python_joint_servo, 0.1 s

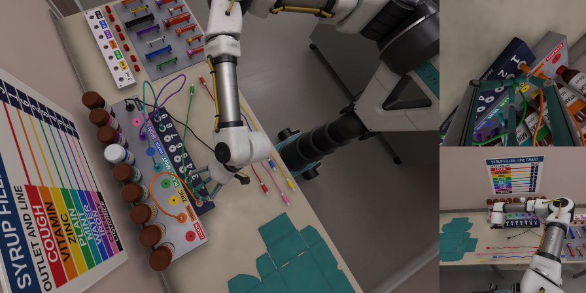R joints 97 33 -110 103 -126 62 -109, 636 -69 65, 59 3 -81, 79 21 58, 9, tips 0 -5 196, 11 6 199, -14 5 199. Torso joints 391. Base. Camera 624 -16 784, -18 -20 -96, -88 48 7
arm.servo_j([1.695, 0.581, -1.917, 1.802, -2.207, 1.084, -1.897])
arm.gripper.move(0.009)
arm.move_thumb(0.000, -0.005, 0.196)
arm.move_index(0.011, 0.006, 0.199)
arm.move_middle(-0.014, 0.005, 0.199)
torso.move(0.391)
base.move(0.000, 0.000, 0.000)

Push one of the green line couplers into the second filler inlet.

arm.servo_j([1.692, 0.583, -1.886, 1.784, -2.179, 1.102, -1.832])
arm.gripper.move(0.012)
arm.move_thumb(0.000, -0.007, 0.197)
arm.move_index(0.013, 0.006, 0.199)
arm.move_middle(-0.015, 0.006, 0.199)
